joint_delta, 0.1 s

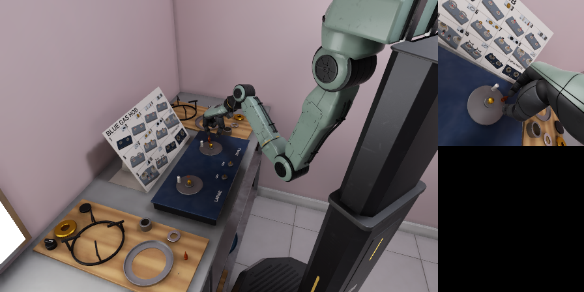R joints 3 8 114 19 -87 -26, 586 63 123, 3 2 -100, 88 48 3, 10, tips 19 35 148, 21 76 150, 8 53 89, -13 48 79. Torso joints 687. Base. Camera -322 630 865, 66 -44 -61, -54 -84 1

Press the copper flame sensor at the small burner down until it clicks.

R499496482499519493501t500500500i500500500m500500500r500500500
